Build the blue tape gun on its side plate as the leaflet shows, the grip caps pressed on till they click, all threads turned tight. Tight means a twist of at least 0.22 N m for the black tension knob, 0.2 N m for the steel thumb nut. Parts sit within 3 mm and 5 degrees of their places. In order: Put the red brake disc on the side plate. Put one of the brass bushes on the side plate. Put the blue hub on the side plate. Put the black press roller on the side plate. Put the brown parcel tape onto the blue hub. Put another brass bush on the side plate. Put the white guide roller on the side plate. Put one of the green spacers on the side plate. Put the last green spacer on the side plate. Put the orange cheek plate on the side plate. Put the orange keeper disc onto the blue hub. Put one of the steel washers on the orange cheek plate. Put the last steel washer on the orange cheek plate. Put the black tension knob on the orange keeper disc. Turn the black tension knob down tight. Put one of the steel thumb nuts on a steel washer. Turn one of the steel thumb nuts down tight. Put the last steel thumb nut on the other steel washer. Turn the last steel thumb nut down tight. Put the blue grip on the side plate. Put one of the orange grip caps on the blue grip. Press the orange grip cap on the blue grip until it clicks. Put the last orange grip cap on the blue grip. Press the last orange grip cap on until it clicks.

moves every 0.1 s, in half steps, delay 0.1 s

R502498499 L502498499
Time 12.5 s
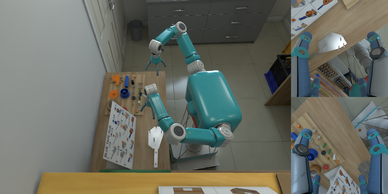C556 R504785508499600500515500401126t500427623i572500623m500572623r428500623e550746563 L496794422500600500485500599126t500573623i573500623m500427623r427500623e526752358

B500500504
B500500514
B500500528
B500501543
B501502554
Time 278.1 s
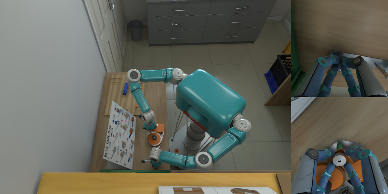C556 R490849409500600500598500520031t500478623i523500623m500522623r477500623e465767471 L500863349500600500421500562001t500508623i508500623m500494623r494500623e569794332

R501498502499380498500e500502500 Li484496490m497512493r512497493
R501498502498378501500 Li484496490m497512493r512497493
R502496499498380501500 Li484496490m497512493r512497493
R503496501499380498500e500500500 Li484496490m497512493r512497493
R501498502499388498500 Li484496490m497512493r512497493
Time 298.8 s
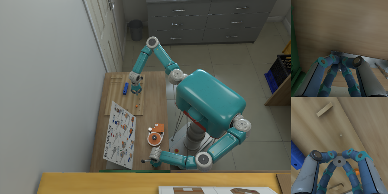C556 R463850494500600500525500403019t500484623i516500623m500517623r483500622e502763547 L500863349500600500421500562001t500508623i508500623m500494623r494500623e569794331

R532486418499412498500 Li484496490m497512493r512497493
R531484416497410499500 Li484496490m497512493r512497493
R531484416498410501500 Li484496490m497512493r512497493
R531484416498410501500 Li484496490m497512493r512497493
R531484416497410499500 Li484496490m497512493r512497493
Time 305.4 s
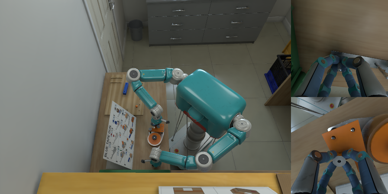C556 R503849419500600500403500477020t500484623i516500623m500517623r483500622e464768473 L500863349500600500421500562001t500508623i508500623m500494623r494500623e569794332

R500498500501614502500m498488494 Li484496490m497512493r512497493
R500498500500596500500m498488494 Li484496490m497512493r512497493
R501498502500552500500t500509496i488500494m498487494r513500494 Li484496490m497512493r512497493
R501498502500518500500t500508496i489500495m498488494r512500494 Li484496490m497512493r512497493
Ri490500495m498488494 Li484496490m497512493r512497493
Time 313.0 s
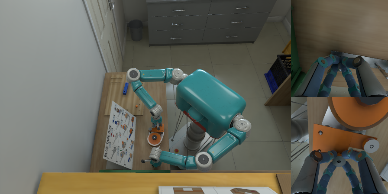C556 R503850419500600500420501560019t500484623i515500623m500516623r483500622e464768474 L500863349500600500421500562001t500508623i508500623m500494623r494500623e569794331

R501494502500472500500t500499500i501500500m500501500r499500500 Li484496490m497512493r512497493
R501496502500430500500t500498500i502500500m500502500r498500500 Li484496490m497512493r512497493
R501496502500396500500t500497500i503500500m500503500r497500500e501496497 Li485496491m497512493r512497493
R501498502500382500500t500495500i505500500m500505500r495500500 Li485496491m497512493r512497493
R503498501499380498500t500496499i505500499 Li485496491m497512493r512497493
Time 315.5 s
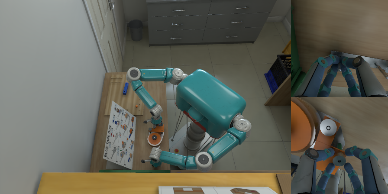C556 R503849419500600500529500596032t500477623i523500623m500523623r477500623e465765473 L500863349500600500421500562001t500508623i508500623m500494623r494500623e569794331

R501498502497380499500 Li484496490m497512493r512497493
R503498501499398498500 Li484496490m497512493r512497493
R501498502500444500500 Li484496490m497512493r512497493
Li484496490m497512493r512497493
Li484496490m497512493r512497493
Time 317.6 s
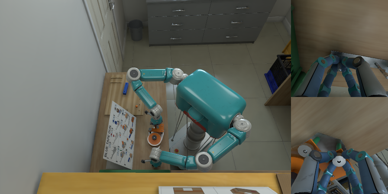C556 R503850419501600500600499509019t500484623i515500623m500516623r483500622e465766473 L500863349500600500421500562001t500508623i508500623m500494623r494500623e569794331

R501496502501618502500e500498500 Li484496490m497512493r512497493
R501496502501618502500 Li484496490m497512493r512497493
R501496502501618502500 Li484496490m497512493r512497493
R501496502500620500500e502502499 Li484496490m497512493r512497493
R501496502500620500500 Li484496490m497512493r512497493
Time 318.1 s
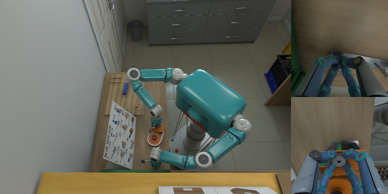C556 R503850419500600500553500415019t500484623i515500623m500516623r483500622e464767473 L500863349500600500421500562001t500508623i508500623m500494623r494500623e569794332

R501496502501618502500 Li484496490m497512493r512497493
R501496502501618502500 Li484496490m497512493r512497493
R503496501500618500500e499500503 Li484496491m497512493r512497493
R503496501500618500500 Li484496491m497512493r512497493
R503496501501618502500 Li484496490m497512493r512497493
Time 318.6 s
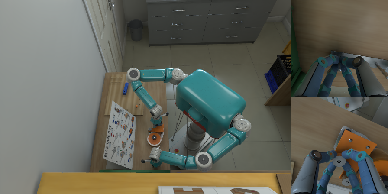C556 R503850419500600500449500414019t500484623i515500623m500516623r483500623e464768474 L500863349500600500421500562001t500508623i508500623m500494623r494500623e569794332

R501496502501618502500e501500497 Li484496490m497512493r512497493
R501496502500618500500 Li484496490m497512493r512497493
R501496502500618500500 Li484496490m497512493r512497493
R503496501500618500500 Li484496490m497512493r512497493
R503496501501618502500e501500497 Li484496490m497512493r512497493
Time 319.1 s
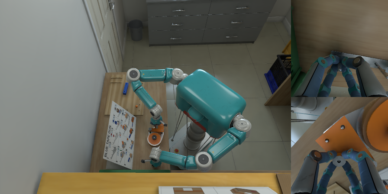C556 R502850419500600500400500506019t500484623i515500623m500516623r483500623e464768474 L500863349500600500421500562001t500508623i508500623m500494623r494500623e569794332

R503496501501602502500 Li484496490m497512493r512497493
R503496501500556500500 Li484496491m497512493r512497493
Li484496491m497512493r512497493
R501496502500502500500t500512494i485501492r515501493 Li484496490m497512493r512497493
Li484496490m497512493r512497493
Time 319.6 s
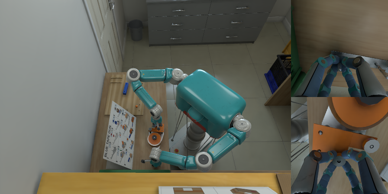C556 R503850419500600500420501560019t500484623i515500623m500516623r483500623e464769474 L500863349500600500421500562001t500508623i508500623m500494623r494500623e569794331

R501496502500498500500t500507497i491500496m500490495r509500496 Li484496490m497512493r512497493
R501496502500492500500t500501499i498500499m500498499r502500499 Li484496490m497512493r512497493
R501496502500472500500t500499500i501500500m500501500r499500500 Li484496490m497512493r512497493
R501496502500430500500t500498500i502500500m500502500r498500500 Li484496490m497512493r512497493
R501496502500396500500t500497500i503500500m500503500r497500500e501494497 Li484496490m497512493r512497493
R503498501500382500500t500496500i504500500m500504500r496500500 Li484496490m497512493r512497493
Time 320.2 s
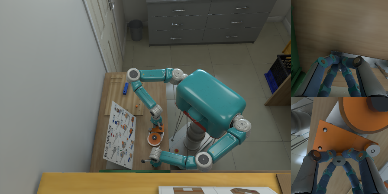C556 R502849419500600500407500537023t500481623i517500623m500518623r481500623e464769474 L500863349500600500421500562001t500508623i508500623m500494623r494500623e569794331

R503498501499380498500 Li484496490m497512493r512497493
R501498502499378498500i503500500m500503500r499500500e499496503 Li484496490m497512493r512497493
R501496502497380499500 Li484496490m497512493r512497493
R503496501500380500500 Li484496490m497512493r512497493
R501498502500380500500i501500500e501496497 Li484496490m497512493r512497493
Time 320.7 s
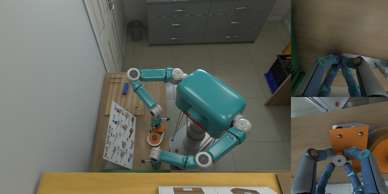C556 R503849419500600500425500433031t500478623i521500623m500522623r478500623e464768474 L500863349500600500421500562001t500508623i508500623m500494623r494500623e569793332

R501498502499380498500r499500500 Li484496490m497512493r512497493
R501496502499380498500 Li484496490m497512493r512497493
R503496501499378498500e500496500 Li484496490m497512493r512497493
R502498499498380501500 Li484496490m497512493r512497493
R502498499498382501500 Li484496490m497512493r512497493
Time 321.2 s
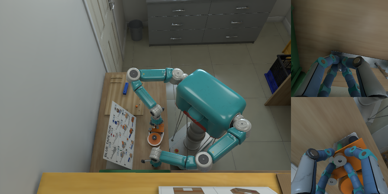C556 R503849419501600500528500404031t500478623i522500623m500522623r477500623e464767474 L500863349500600500421500562001t500508623i508500623m500494623r494500623e569794332

R501498502500380500500e501496497 Li484496490m497512493r512497493
R501498502500380500500 Li484496490m497512493r512497493
R501496502499378498500 Li484496490m497512493r512497493
R501496502499378498500e501496502 Li484496490m497512493r512497493
R501498502500380500500 Li484496490m497512493r512497493
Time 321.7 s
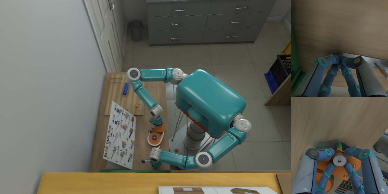C556 R503849419500600500598500482031t500478623i522500623m500522623r477500623e465766473 L500863349500600500421500562001t500508623i508500623m500494623r494500623e569794332

R503498501500380500500 Li484496490m497512493r512497493
R503496501499378498500e500498500 Li484496490m497512493r512497493
R501496502499380498500 Li484496490m497512493r512497493
R501498502498380501500e500496500 Li484496490m497512493r512497493
R501498502497380499500 Li484496490m497512493r512497493
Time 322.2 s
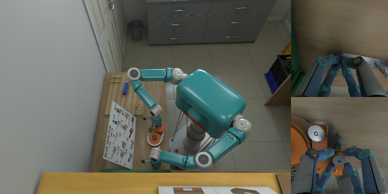C556 R503849419501600500559499581031t500478623i522500623m500522623r477500623e465766473 L500863349500600500421500562001t500508623i508500623m500494623r494500623e569794331

R501496502499380498500 Li484496490m497512493r512497493
R500498500500380500500e502496495 Li484496490m497512493r512497493
R502498499500398500500 Li484496490m497512493r512497493
R503496501500444500500 Li484496490m497512493r512497493
Li484496490m497512493r512497493
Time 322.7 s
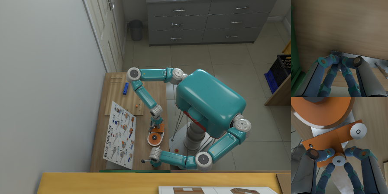C556 R503849419500600500458500591031t500478623i522500623m500522623r477500623e465765472 L500863349500600500421500562001t500508623i508500623m500494623r494500623e569794332

Li484496490m497512493r512497493
Li484496490m497512493r512497493
Rt500505500i495500500m500495500r505500500 Li484496490m497512493r512497493
R501498502500504500500 Li484496490m497512493r512497493
R501498502500510500500t500505500i495500500m500494500r505500500 Li484496490m497512493r512497493
R501498502500522500500t500502500i494500500m500494500r505500500 Li484496490m497512493r512497493
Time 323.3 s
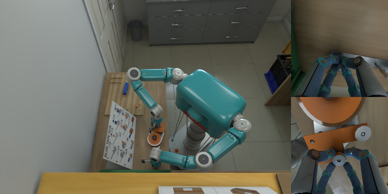C556 R503849419500600500452500588025t500481623i520500623m500520623r480500623e465765472 L500863349500600500421500562001t500508623i508500623m500494623r494500623e569794332

R501498502500544500500t500500499i494500500m500494500r505500500 Li484496490m497512493r512497493
R501498502500580500500t500503499i497500499m500497499r503500499 Li484496490m497512493r512497493
R502498499500606500500t500508496i492500495m500491495r508500495e500498500 Li484496490m497512493r512497493
R502498499501616502500t500512495i486500492m500486492r514500492 Li484496490m497512493r512497493
R502498499501616502500t500513494i484500491m500483490r517500491 Li484496490m497512493r512497493
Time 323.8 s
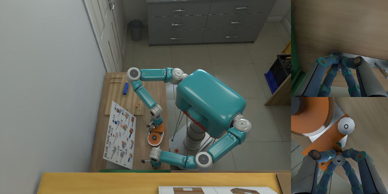C556 R503849419501600500507500600020t500482623i516500624m500516624r482500623e465765473 L500863349500600500421500562001t500508623i508500623m500494623r494500623e569794332

R500496500501618502500r516500492 Li484496490m497512493r512497493
R501496502501618502500m500484491e500500500 Li484496490m497512493r512497493
R501496502501618502500 Li484496490m497512493r512497493
R503496501501618502500t500511495 Li484496490m497512493r512497493
R503496501501618502500e498502501 Li484496490m497512493r512497493
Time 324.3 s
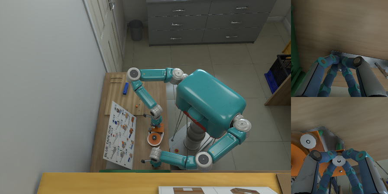C556 R503850419500600500592500540019t500483623i516500623m500515623r483500622e465766473 L500863349500600500421500562001t500508623i508500623m500494623r494500623e569794332

R501496502501618502500 Li484496490m497512493r512497493
R501496502501618502500e500498500 Li484496490m497512493r512497493
R501496502500616500500 Li484496490m497512493r512497493
R501496502500618500500 Li484496490m497512493r512497493
R501496502501620502500e500500500 Li484496490m497512493r512497493
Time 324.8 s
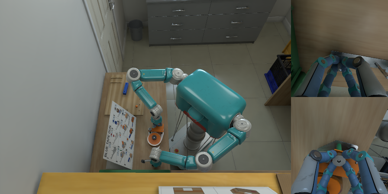C556 R503850419500600500578500437019t500483623i516500623m500515623r483500622e464767473 L500863349500600500421500562001t500508623i508500623m500494623r494500623e569793332

R501496502501618502500 Li484496491m497512493r512497493
R503496501500618500500 Li485496491m497512493r512497493
R501496502500618500500 Li485496491m497512493r512497493
R501496502501618502500e501498497 Li484496490m497512493r512497493
R503496501501618502500 Li484496490m497512493r512497493
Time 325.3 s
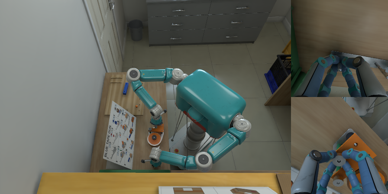C556 R502850419500600500479500402019t500483623i516500623m500515623r483500622e464768474 L500863349500600500421500562001t500508623i508500623m500494623r494500623e569794331

R503496501500618500500 Li484496490m497512493r512497493
R501496502500618500500 Lt499488493i483496489m497514492r514497492
R501496502500618500500e502500499 Lt499489494i485496491m497512493r512497493
R501496502501618502500 Li485496491m497512493r512497493
R503496501501618502500 Li485496491m497512493r512497493
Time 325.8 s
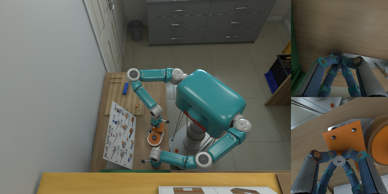C556 R502850419500600500404500474019t500483623i516500623m500515623r483500622e464768474 L500863349500600500421500562001t500508623i508500623m500494623r494500623e569794332

R503496501500618500500 Li485496491m497512493r512497493
R503496501500600500500e499500503 Li485496491m497512493r512497493
R501496502501556502500 Li485496491m497512493r512497493
Li485496491m497512493r512497493
Li485496491m497512493r512497493
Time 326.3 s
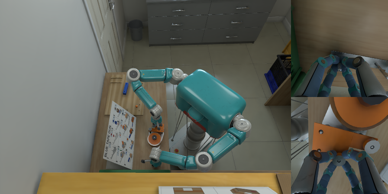C556 R502850419500600500419500559019t500483623i516500623m500515623r483500622e464769474 L500863349500600500421500562001t500508623i508500623m500494623r494500623e569794331

Li485496491m497512493r512497493
Ri485499492r515499493 Li485496491m497512493r512497493
Rt500512494i485499492r515499493 Li485496491m497512493r512497493
R504494503i485499492r515499492 Li485496491m497512493r512497493
Ri485499492r515499492 Li485496491m497512493r512497493
Ri485499492r515499493 Li485496491m497512493r512497493
Ri485499492m499484492r515499493 Li485496491m497512493r512497493
Ri485499492m499484492r515499493 Li485496491m497512493r512497493
Rt500510495i487499493m499486493r513499493 Li485496491m497512493r512497493
R501494502500496500500t500504498i494499497m500494497r506499497 Li485496491m497512493r512497493
R501494502500486500500t500499500i501500500m500501500r499500500 Li485496491m497512493r512497493
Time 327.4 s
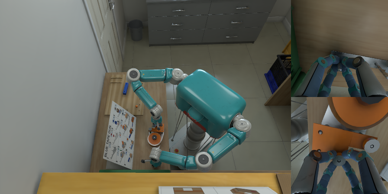C556 R503850419500600500419500559019t500483623i516500623m500515623r483500623e464769474 L500863349500600500421500562001t500508623i508500623m500494623r494500623e569794331

R501496502499452498500t500498500i502500500m500502500r498500500 Li485496491m497512493r512497493
R501496502499412498500t500497500i503500500m500503500r497500500 Li485496491m497512493r512497493
R501496502498392501500t500496500i503500500m500504500r496500500e503494496 Li485496491m497512493r512497493
R501496502498386501500i503500500 Li485496491m497512493r512497493
R503498501499384498500r498500500 Li485496491m497512493r512497493
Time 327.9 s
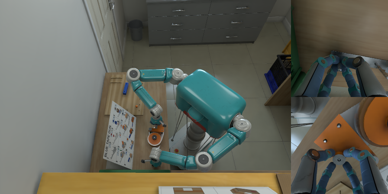C556 R503849419500600500400500496028t500478623i520500623m500519623r479500623e464768474 L500863349500600500421500562001t500508623i508500623m500494623r494500623e569794331

R501498502499384498500i502500500m500502500 Li485496491m497512493r512497493
R500498500500386500500m500502500e501492497 Li485496491m497512493r512497493
R502498499500384500500r499500500 Li485496491m497512493r512497493
R502496499500384500500 Li485496491m497512493r512497493
R501496502499384498500 Li485496491m497512493r512497493
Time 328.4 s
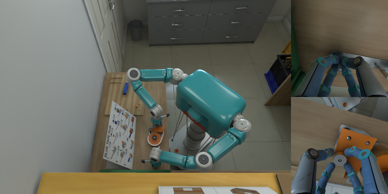C556 R503849419500600500456500410032t500477623i522500623m500522623r478500623e464767473 L500863349500600500421500562001t500508623i508500623m500494623r494500623e569794331

R501498502499384498500e500496500 Li485496491m497512493r512497493
R503498501499384498500 Li485496491m497512493r512497493
R503496501498386501500 Li485496491m497512493r512497493
R501498502500386500500 Li485496491m497512493r512497493
R501498502500384500500e501494497 Li485496491m497512493r512497493
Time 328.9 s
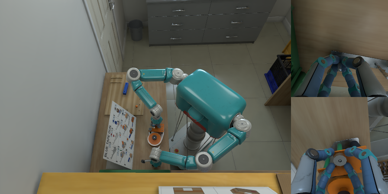C556 R503849419500600500558500419032t500477623i522500623m500522623r477500623e464767474 L500863349500600500421500562001t500508623i508500623m500494623r494500623e569793332

R503498501499384498500 Li485496491m497512493r512497493
R503496501499384498500 Li485496491m497512493r512497493
R501498502500384500500 Li485496491m497512493r512497493
R501498502498386501500e503492496 Li485496491m497512493r512497493
R501498502499386498500 Li485496491m497512493r512497493
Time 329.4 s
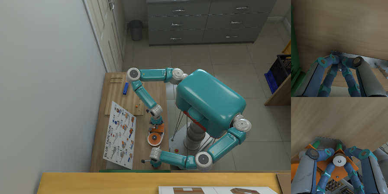C556 R503850419500600500599500513032t500477623i522500623m500522623r477500623e465767473 L500863349500600500421500562001t500508623i508500623m500494623r494500623e569793332

R500496500499384498500 Li485496491m497512493r512497493
R500496500499384498500 Li485496491m497512493r512497493
R501496502498384501500 Li485496491m497512493r512497493
R503498501498384501500e501494497 Li485496491m497512493r512497493
R503498501499384498500 Li485495491m497512493r512497493
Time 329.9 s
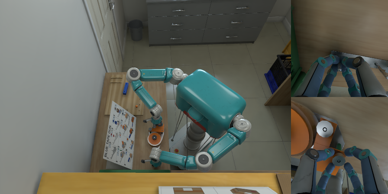C556 R503849419500600500536500593032t500477623i522500623m500522623r477500623e465766473 L500863349500600500421500562001t500508623i508500623m500494623r494500623e569794331

R500496500499388498500 Li485495491m497512493r512497493
R501498502500422500500 Li485495491m497512493r512497493
Li485495491m497512493r512497493
R503498501500494500500 Li485495491m497512493r512497493
Li485495491m497512493r512497493
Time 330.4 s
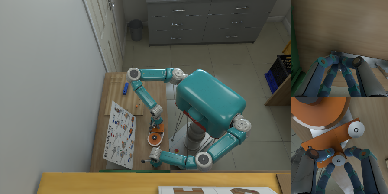C556 R503850419500600500471500596032t500477623i522500623m500522623r477500623e465765473 L500863349500600500421500562001t500508623i508500623m500494623r494500623e569794331

Rt500503500i497500500m500497500r502500500 Li485495491m497512493r512497493
R501496502500502500500t500506500i495500500m500494500r505500500 Li485495491m497512493r512497493
R501496502500506500500i495500500 Li485495491m497512493r512497493
R501498502500516500500t500506500i494500500m500494500r505500500 Li485495491m497512493r512497493
R501498502500530500500t500500499i494500500m500494500r505500500 Li485495491m497512493r512497493
R501498502500558500500t500500499i494500500m500494500r501500500e502494499 Li485495491m497512493r512497493
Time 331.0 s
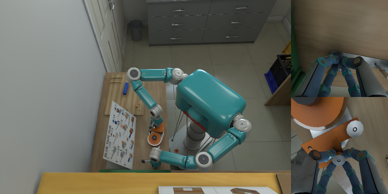C556 R503849419500600500476500597022t500482624i518500623m500517624r481500623e465766473 L500863349500600500421500562001t500508623i508500623m500494623r494500623e569794331

R501498502501588502500t500513494i485500492m500484491r515500492 Li485495491m497512493r512497493
R502498499501604502500t500526485i469500477m500469476r532500477 Li485495491m497512493r512497493
R502498499501608502500t500535474i459500459m500459458r543500460 Li485495491m497512493r512497493
R500496500501610502500i460500459m500459458r542500460 Li485495491m497512493r512497493
R500496500501610502500t500533474i460500460 Li485495491m497512493r512497493
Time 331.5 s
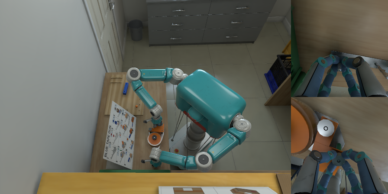C556 R503850419500600500552500586017t500484623i514500623m500514623r483500622e465766473 L500863349500600500421500562001t500508623i508500623m500494623r494500623e569794331

R500496500498610501500e501496502 Li485495491m497512493r512497493
R500496500498610501500 Li484495491m497512493r512497493
R503496501501610502500 Li484495491m497512493r512497493
R503496501503608501500 Li484495491m497512493r512497493
R503496501500608500500 Li484495490m497512493r512497493
